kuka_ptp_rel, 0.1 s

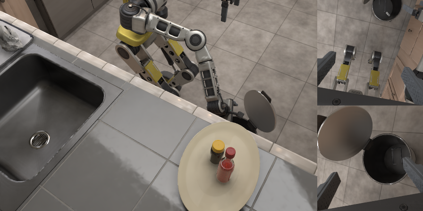R joints 81 -15 129 59 114 66 98, 577 -193 646, 29 51 -81, 38 -84 -39, 105. L joints 122 12 -90 81 120 -101 72, 404 0 1062, 0 0 -100, 0 -100 0, 110. Torso joints 298. Camera 777 -994 1871, -36 45 -82, 83 55 -7

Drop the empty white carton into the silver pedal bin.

END
